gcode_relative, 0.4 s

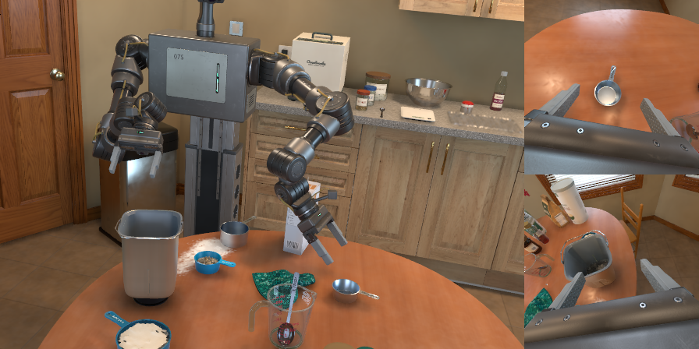R 636 6 308, 78 10 -62, 13 -99 1, 99. L 560 564 136, 16 69 -71, 97 -23 0, 109. Camera 1870 606 868, -91 -18 -38, -23 97 8

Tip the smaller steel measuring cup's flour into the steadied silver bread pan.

T1 G91 G1 X-5.6 Y-2.3 Z6.2 A0.0 B0.0 C0.0 S110.0
T2 G91 G1 X0.1 Y-0.1 Z0.0
